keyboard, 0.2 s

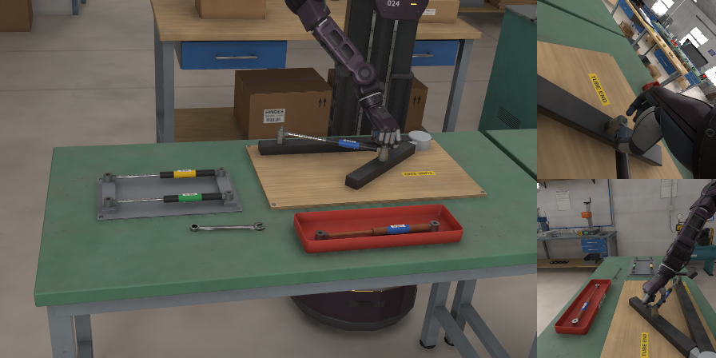R 358 775 1622, 0 100 0, 66 0 -75, 12, tips 14 22 90, 14 57 92, 5 37 62, -8 34 55, -18 33 50. Base. Camera 843, 3 48 88, 100 -6 0

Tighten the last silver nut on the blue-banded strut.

> x1
